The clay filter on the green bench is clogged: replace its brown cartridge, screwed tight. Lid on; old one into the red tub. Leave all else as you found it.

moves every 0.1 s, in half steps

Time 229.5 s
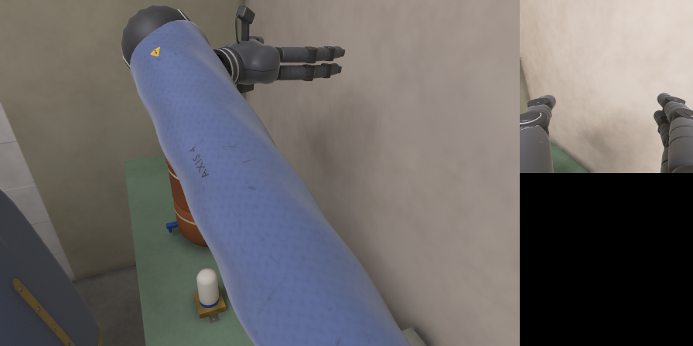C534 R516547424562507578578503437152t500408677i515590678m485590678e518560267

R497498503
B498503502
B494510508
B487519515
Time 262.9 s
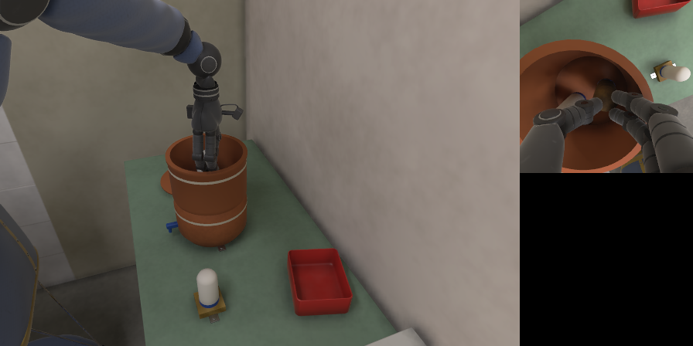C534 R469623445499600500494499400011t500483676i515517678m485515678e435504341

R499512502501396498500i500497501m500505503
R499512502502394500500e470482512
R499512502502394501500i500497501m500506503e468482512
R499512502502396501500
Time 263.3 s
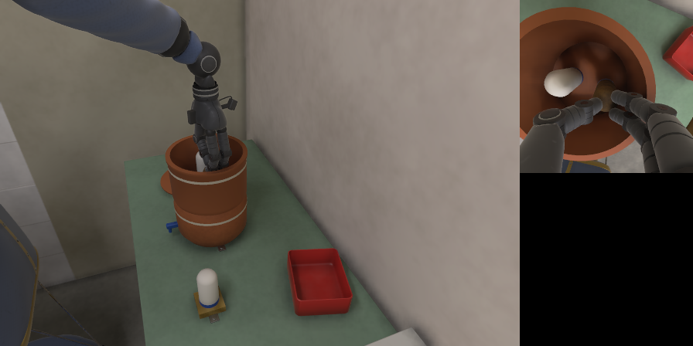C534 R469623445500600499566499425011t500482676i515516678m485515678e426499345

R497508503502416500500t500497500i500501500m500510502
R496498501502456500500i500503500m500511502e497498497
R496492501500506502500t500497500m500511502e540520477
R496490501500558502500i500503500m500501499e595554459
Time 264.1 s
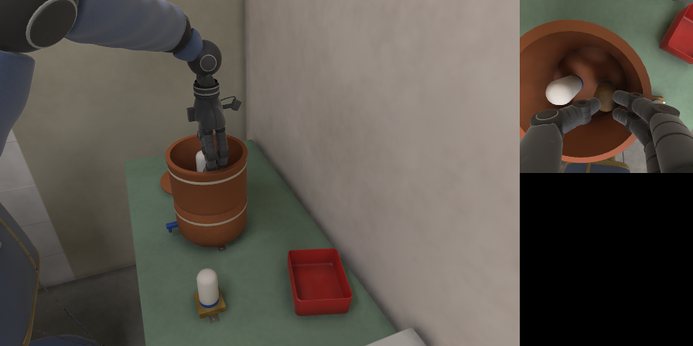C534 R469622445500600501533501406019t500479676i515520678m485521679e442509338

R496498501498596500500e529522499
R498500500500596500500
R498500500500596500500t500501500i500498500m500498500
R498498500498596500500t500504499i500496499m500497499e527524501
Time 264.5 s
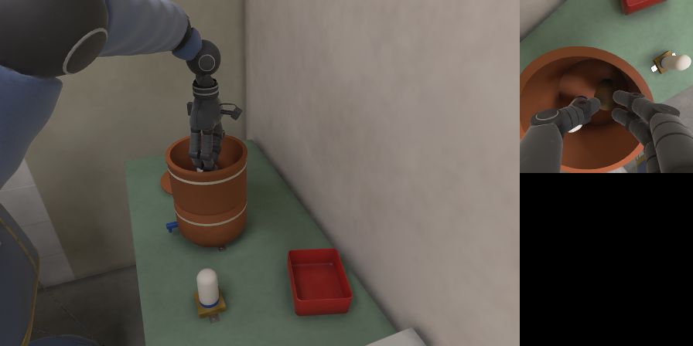C534 R469622445500600501461501408018t500479676i515520678m485520678e449515336

R497498503498596500500t500501500i500499500m500499500
R497498503500596498500t500505499i500495499m500496499
R498498500500598500500t500515494i500488495m500488496e525524500
R496498501498596500500t500503499i500497499m500498499
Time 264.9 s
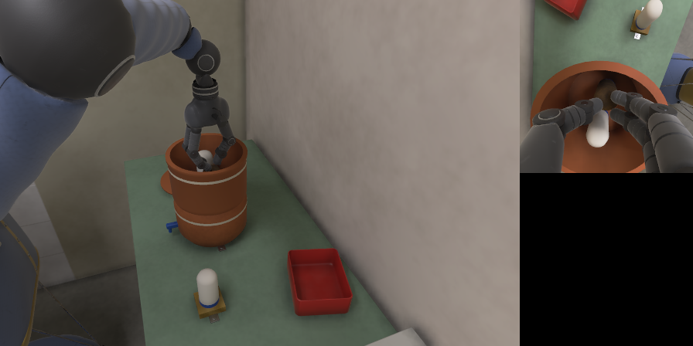C534 R469622445500600501409500459006t500486675i515514677m485515677e454520336

R497498503498596500500t500509496i500492497m500492497
R497500503500596500500t500492504i500506503m500505503e523524500
R498500500500596500500
R496498501500596500500
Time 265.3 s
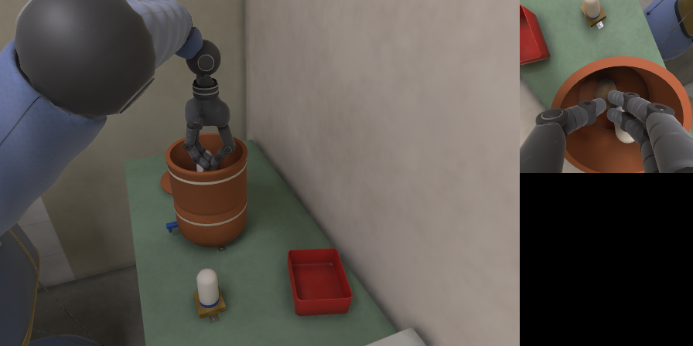C534 R469622445500600500405500531005t500486675i515513677m485514677e458524336

R498498500498596500500e519522501
R498498500498596500500m500501500
R497498503500592500500e506506500
R498498500500588500500e492490500
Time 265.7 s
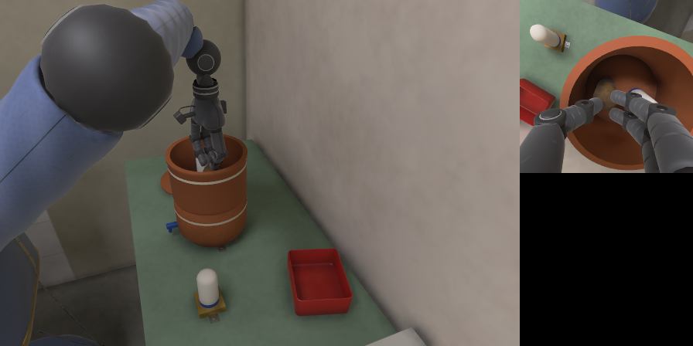C534 R469622446500600500450500587011t500483677i515516678m485516678e461527336

R496496499500586500500
R496498501500586500500e513514501
R500500500500584500500e507508502
R498506500500558500500e496496501
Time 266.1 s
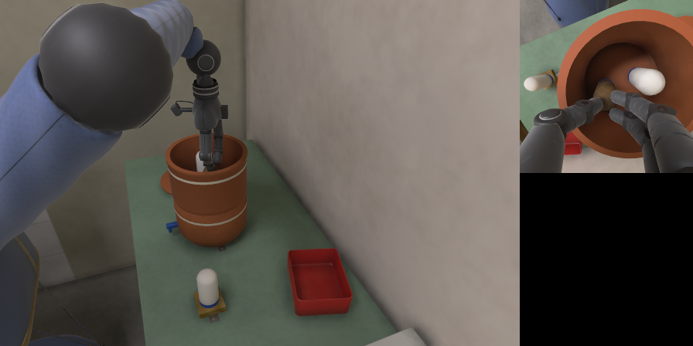C534 R469622445500600500513500599011t500483677i515516678m485516678e461528336

R496514501500524500500e494494501
R496512501e499498502
R496512501
hold
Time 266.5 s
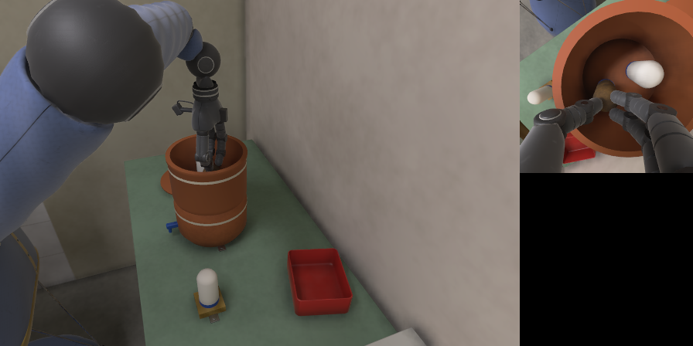C534 R469623445500600501524499597011t500483677i515515677m485516678e460526336

Ri500501501
hold
R496510501498470500500
R496510501498428500500i500502501m500501501e492492502
R496510501500406500500e488486501
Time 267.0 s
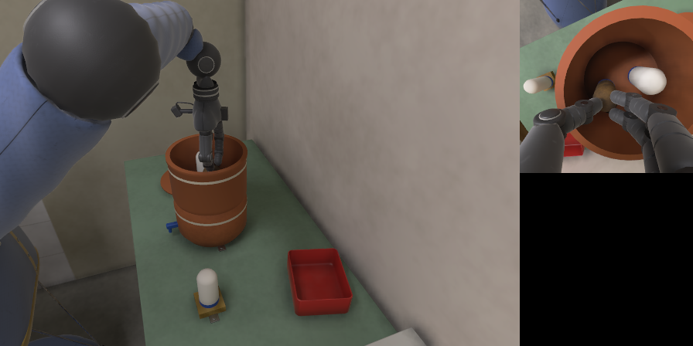C534 R469623446500600500499500600011t500482677i515515677m485516678e458524337

R498510500500402500500e486486502
R498512500500400500500i500502502e486486502
R498512500500400500500e485486504
R498512500500400500500i500503502e485484504
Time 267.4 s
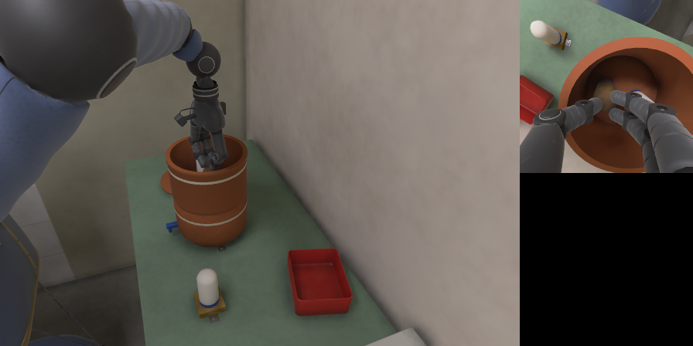C534 R469623446500600500432500574011t500482677i515515678m485516678e453519337

R498512500500400500500e485484504
R498512500500402498500e483484504
R498512500500402498500m500502501e481484505
R498512500500400498500e481484507
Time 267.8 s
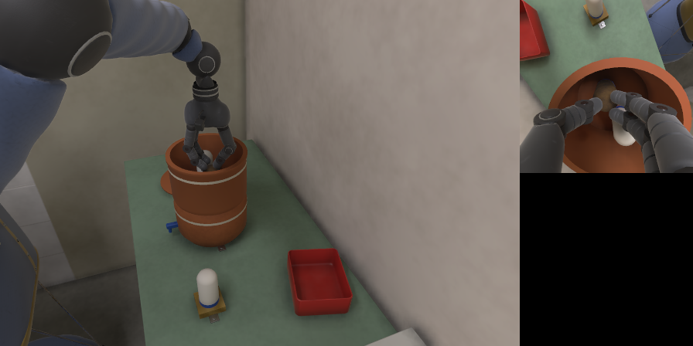C534 R469623445500600500400500509011t500482677i515516678m485516678e448514338

R498512500500400500500i500503502e481482507
R500512500500400500500i500503502e479482505
R500512500501400498500e477482506
R498512500501400498500e477484506
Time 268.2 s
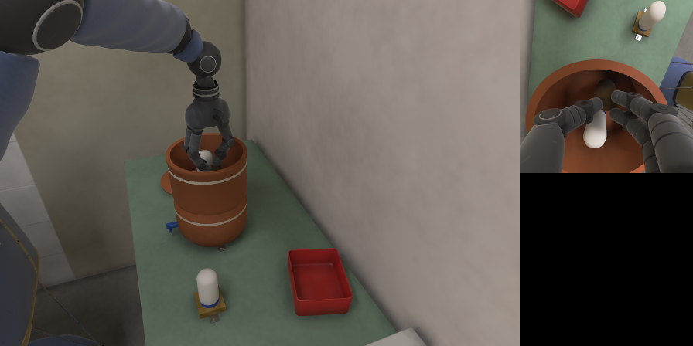C534 R469623446500600500421500439012t500482677i515517678m485516678e441509339

R498512500502400500500e477484508
R500512500502398500500e475482508
R500512500501396498500e473482509
R500512500501396498500e473484509
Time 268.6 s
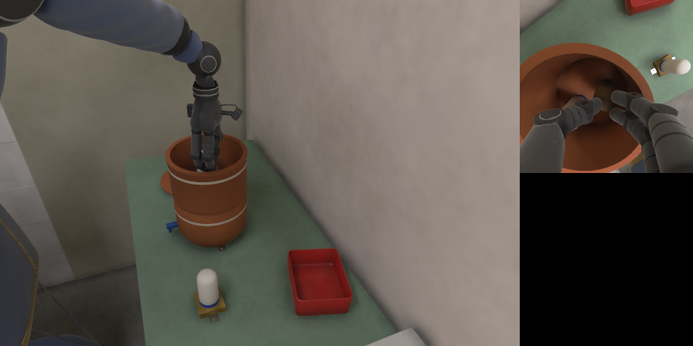C534 R469623445500600499485499401012t500482677i515516678m485517678e434504342

R500512502502396500500i500502503e473484509
R500512502502396500500e474484511
R499512502502396500500e472484513
R499512502502396501500e472486513
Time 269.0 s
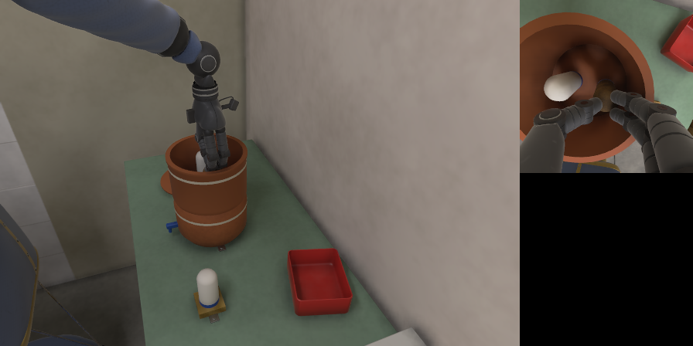C534 R469623445501600499558499419012t500482677i515515678m485517678e425499345

R497512503500400502500t500497500i500507503m500504501
R496502501500434502500i500508503m500505501
R496492501502478501500i500509503e515506488
R498492500502532501500i500507501m500501499e573536463
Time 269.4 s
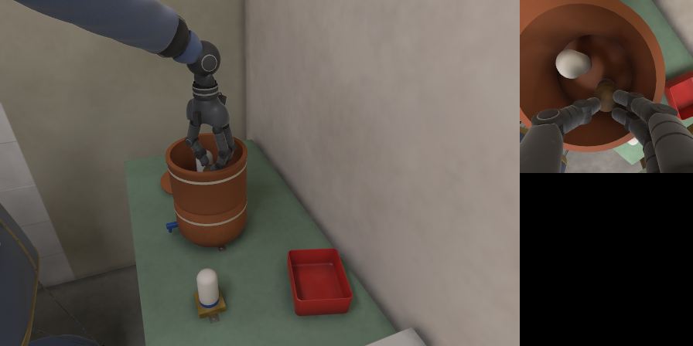C534 R469623446500600500589500454019t500479677i515521680m485521679e421496346

R498494500500578500500i500500499e620570453
R498498500500596500500i500497498m500499499e617576464
R497496503500598500500
R493496504498596500500
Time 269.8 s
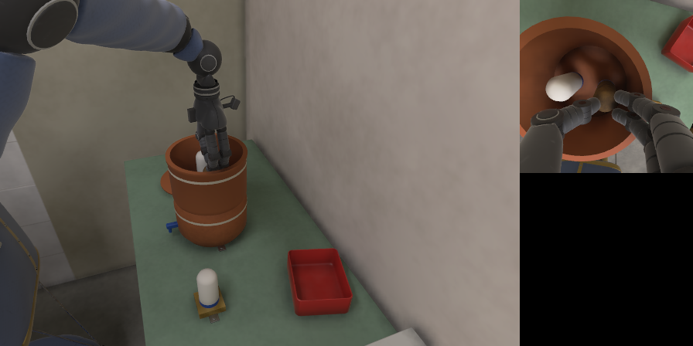C534 R469622445500600501542501409019t500479677i515521679m485520678e442509338

R492498502498596500500
R498498500498596500500
R500500500498596500500e529526501
R499500502500596500500t500501499i500498499m500499500
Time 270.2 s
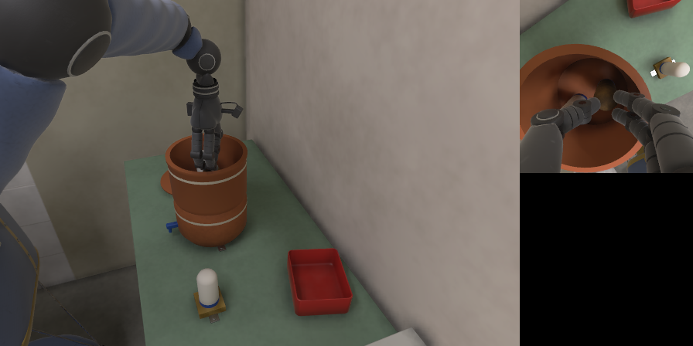C534 R469622445500600500469500405019t500479677i515520679m485520678e449515337

R497498503500596500500t500509497i500492497m500493498
R496498501498596500500t500503500i500496500m500496500e523522502
R496498501498598500500t500510496i500492497m500493497
R497498503500598500500t500498501i500501501m500500501
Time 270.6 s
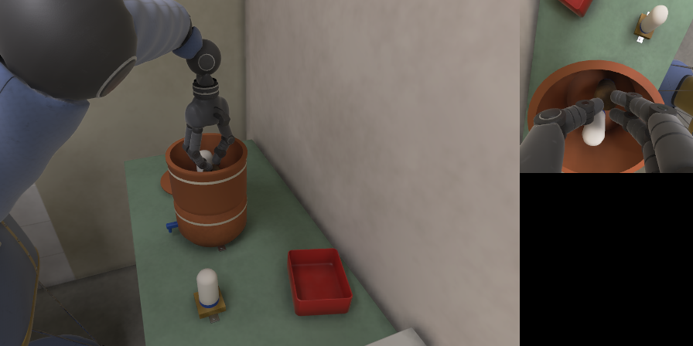C534 R469622445500600500413500451008t500485675i515515677m485515677e454520336

R498500500500596500500i500501501e523524500
R498498500498596500500
R497498503498596500500
R498500500498596500500e519522503
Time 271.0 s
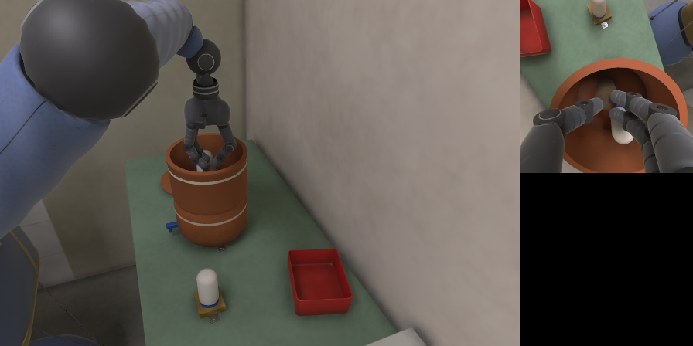C534 R469622446500600500403500523011t500483676i515516678m485516678e459525336

R498498500500594500500
R496498501500590500500e516518500
R496498501498586500500e497494503
R496498501498588500500e493490504
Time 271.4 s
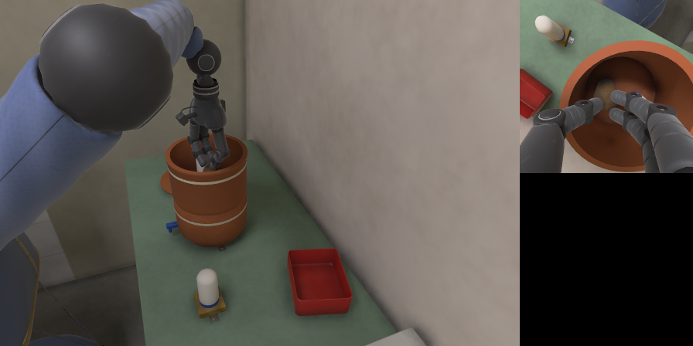C534 R469622445500600500440500580011t500483676i515516678m485516678e461527336

R496496501500594498500
R498498500500592500500e514516498
R500500500500588500500e494494500
R499502502500576500500e490490501
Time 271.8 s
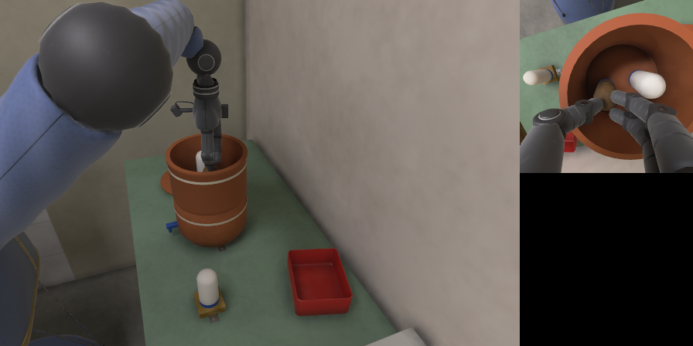C534 R469622445500600500505500600011t500483676i515516678m485516678e460527336

R494508501500542500500e496496501
R496516501
Re502502500
hold
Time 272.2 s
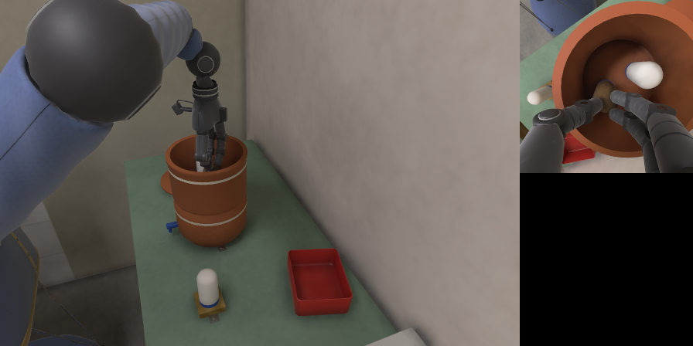C534 R469623446500600501524499597011t500483676i515516678m485516677e459525336

Rt500500501
hold
R500510500498488500500
R500512500500450500500
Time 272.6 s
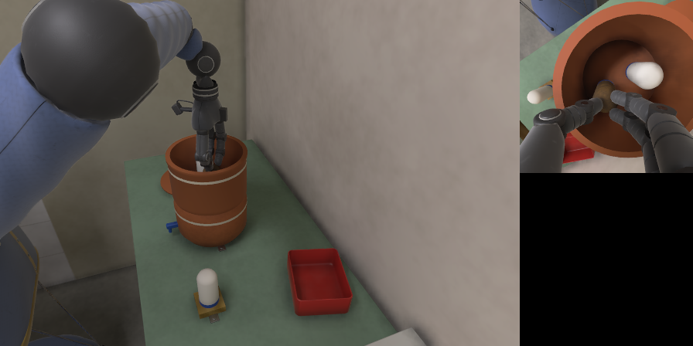C534 R469623446500600500521500598011t500483676i515516678m485516678e459525337

R498512500500416500500e489490499
R500512500500404500500i500501500m500501501e484482502
R500512500500400500500e486484502
R500512500500400500500t500499501e486486502
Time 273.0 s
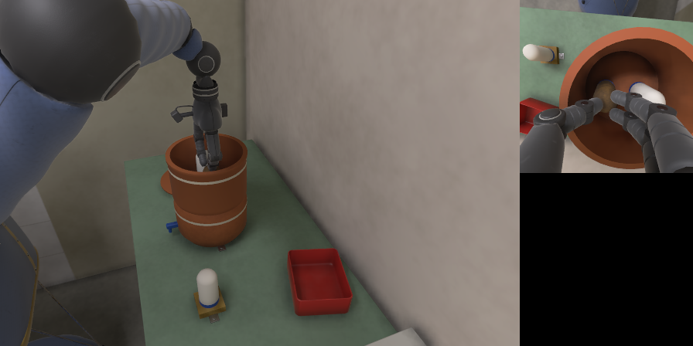C534 R468623445500600500455500589011t500483676i515516678m485516678e454520337

R500512500500400500500e484486502
R500512502500400500500e484486502
R500512502502402500500e484486502
R499512502500402500500i500499500m500500502e482484503
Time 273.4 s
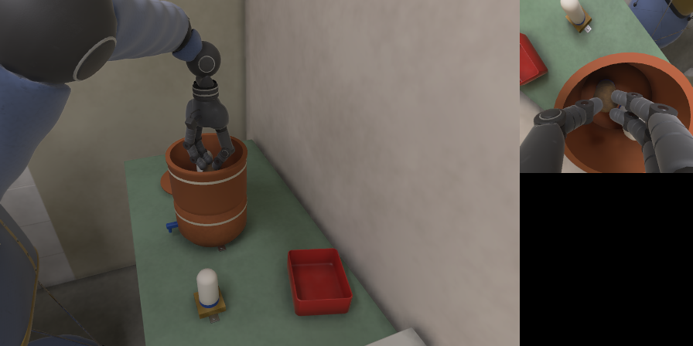C534 R469623445500600500407500536011t500483677i515517678m485516678e449515337

R499512502500400500500e481484507
R499512502500400500500e481484507
R499512502500400498500e479482507
R500512500500400498500e477482506
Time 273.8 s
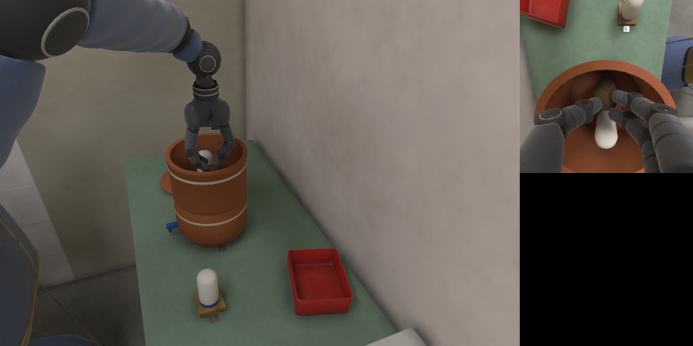C534 R468623446500600500407500463012t500482677i515518678m485514678e443510339

R500512498501402498500i500497500m500503502e477482506
R502512500501402498500e475482506
R502512500500400498500i500496500m500504502e474482511
R502512500501396498500t500501499e472480511
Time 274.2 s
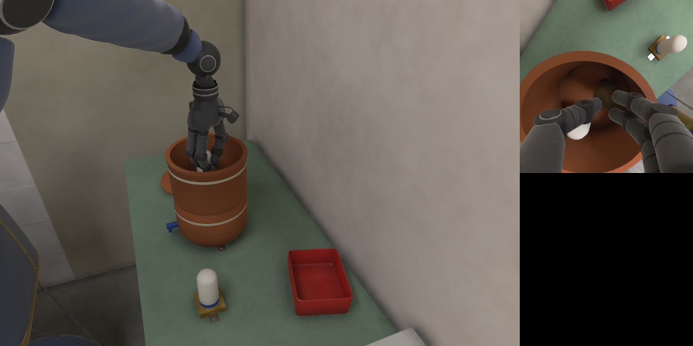C534 R468623445499600500457499410012t500482677i515518678m485515678e436505341

R500512502502396500500i500495499m500504501e471480509
R500512502502396500500e472482511
R500512502501396498500m500505502e470484512
R499512502502396500500e470484512
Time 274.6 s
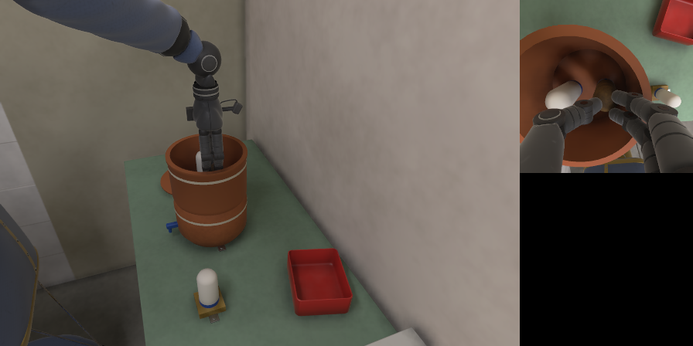C534 R469623445500600499532499405012t500482677i515517678m485515678e427500344

R499512502502396500500i500495499e470484514
R499512502502396500500e471484516
R497506503502414501500t500497500i500499500m500509502e480490509
R497496503502454501500m500510502e499500496
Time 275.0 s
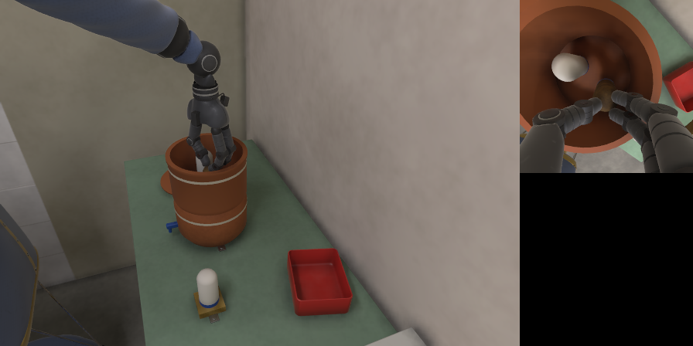C534 R469623445500600499587499450013t500481677i515517678m485516678e419495348

R497490503502506500500i500500499m500510502e537518476
R496490501500558500500i500501500m500501500e594550455
R498496500500588500500i500503500m500497499e626574453
R500498500500598500500m500496499e600564470
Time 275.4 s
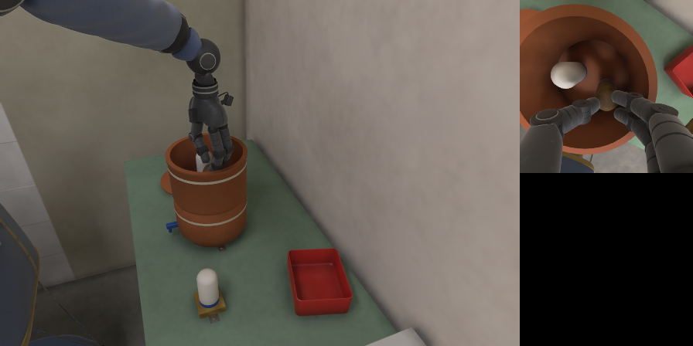C534 R469622445500600500566500425019t500479677i515518678m485523679e435505340

R496498501500598500500m500497499
R493496504498596500500
R494498501498596500500
R499500502498596500500e529524499
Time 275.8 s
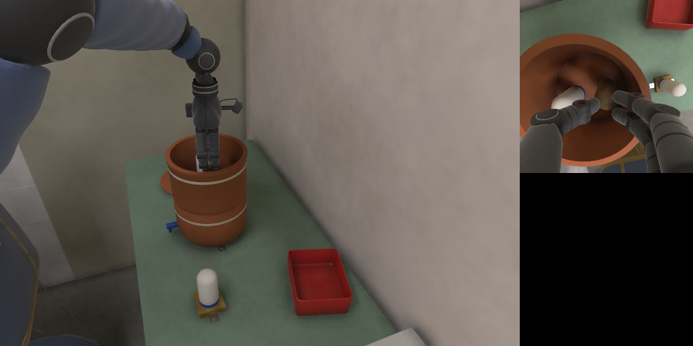C534 R469621445500600500496500400019t500479677i515519678m485520678e446512337

R499500502500596500500t500502500i500499500m500498500
R496498501500596500500t500504499i500497499m500496499
R496498501498596500500t500501500i500499500m500499500e527524499
R499498502498596500500t500505498i500496499m500495498
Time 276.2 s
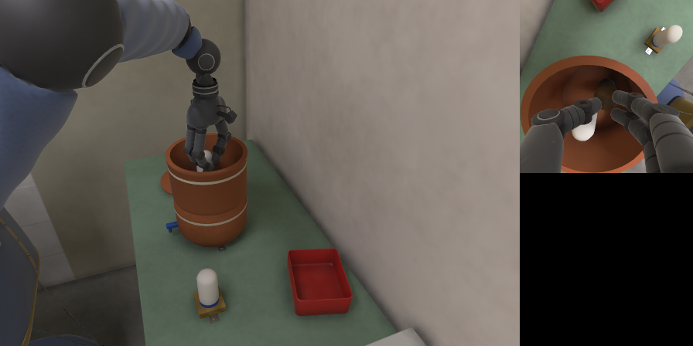C534 R469621445500600500430500428014t500481676i515518678m485518678e451517336

R497498503498596500500t500515494i500489496m500488496e523524502
R498498500500596500500t500503499i500498499m500497499
R498500500500598500500t500509497i500493498m500493498e523524500
R496500501498598500500t500492504i500505503m500505503
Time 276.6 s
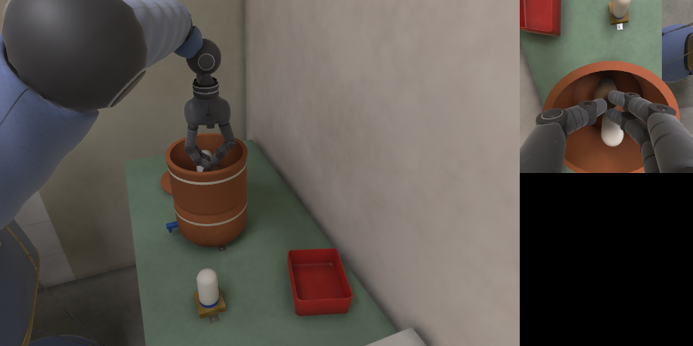C534 R469622445500600501400500495001t500489674i515512676m485511676e456522336

R496498501498596500500
R498498500500596500500e521522501
R498498500500596500500
R496498501498596500500m500501500
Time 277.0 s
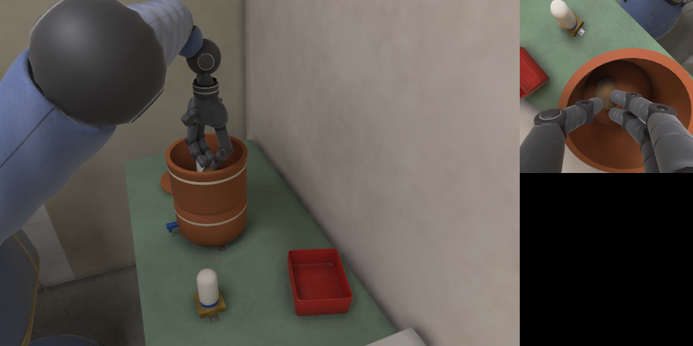C534 R469622445500600500423500564010t500483677i515516678m485515678e461527336

R497498503498592500500e497498505
R497498503500588500500e488486501
R496496501500586498500
R498498500500584500500e516518500
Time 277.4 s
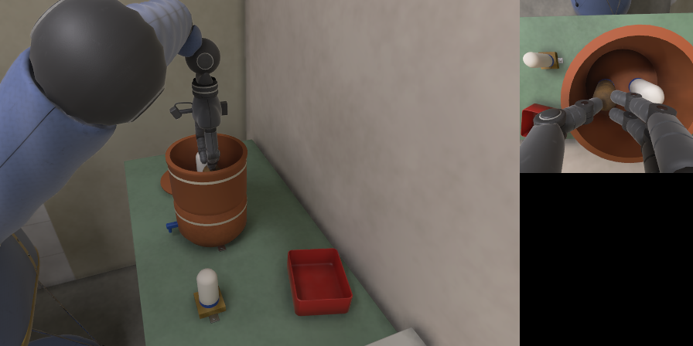C534 R468621446500600500481500598011t500483677i515516678m485516678e461527337

R500500500500584500500e500500500
R498506500500560500500e484482500
R494514501500524500500e488486501
R496514501e498498500
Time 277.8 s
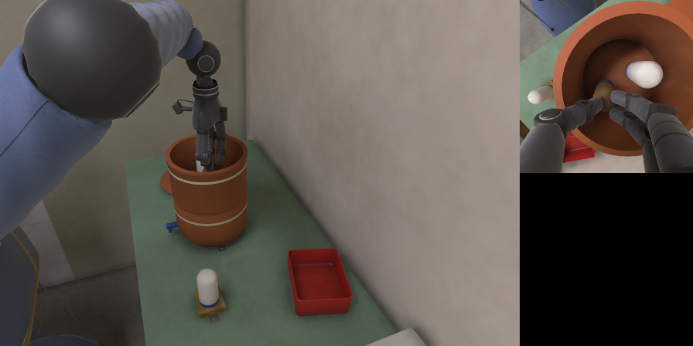C534 R469623446500600500524500597011t500482677i515516678m485516678e459524336

hold
hold
R498512500500458500500
R498510500500416500500e490490501
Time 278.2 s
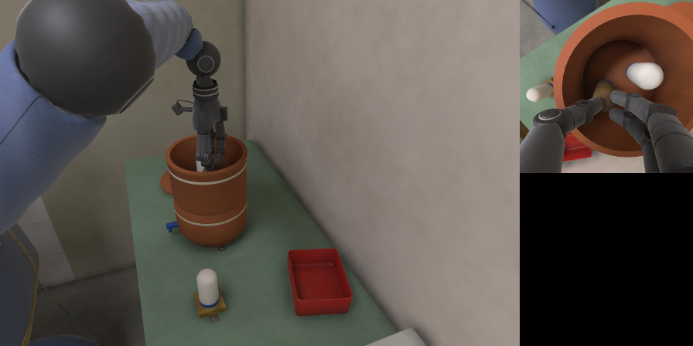C534 R469623446500600501512499599011t500482676i515516678m485516678e458524336

R498510500500402500500e484484502
R498512500500402500500e485484504
R498512500500400500500
R498512500500400500500m500501500
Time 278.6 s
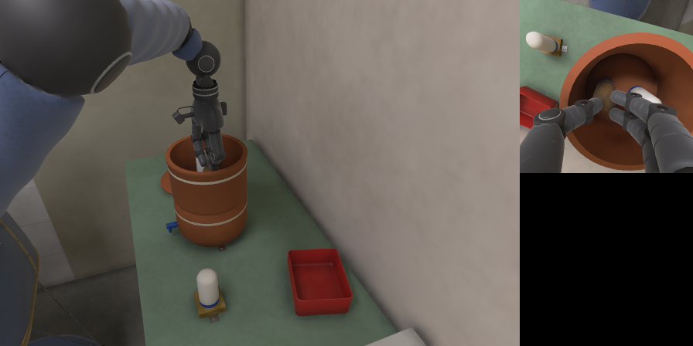C534 R469623446500600500442500582011t500482676i515516678m485516678e453518337

R500512500500400500500m500501501e483484504
R500512500500400500500e478482504
R498512500500402500500e481484505
R498512500500400498500e481484505
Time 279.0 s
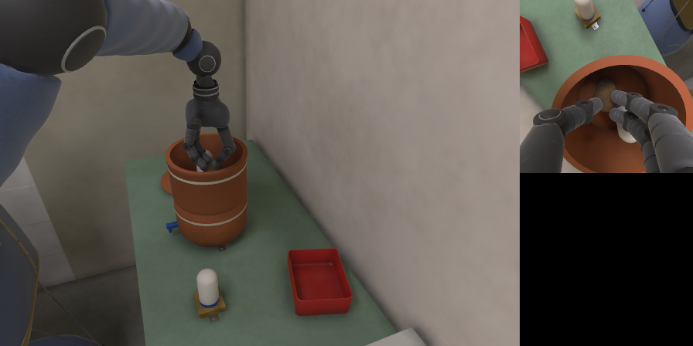C534 R469623445500600500402500522012t500482676i515517678m485516678e447513338

R498512500500400498500e479482505
R498512500500402500500t500501500e477482506
R500510498500402500500i500498501m500502501e477482506
R500510498501398498500t500502500e475482506
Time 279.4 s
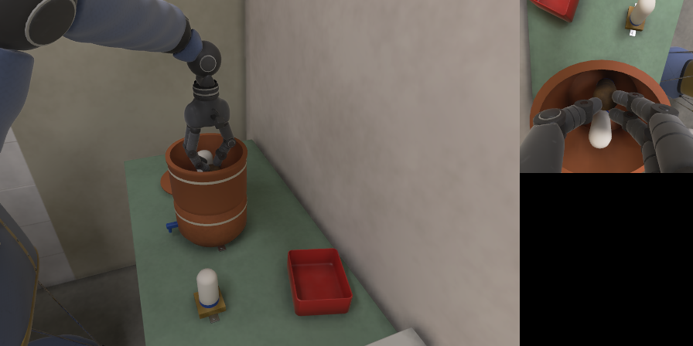C534 R468623446499600500413499450013t500482677i515518678m485515678e440508340

R500510500501396498500i500497501m500503502e473480509
R500512500501396498500e474480511
R500512500502396500500t500502499i500496500e474482511
R500512500502396500500
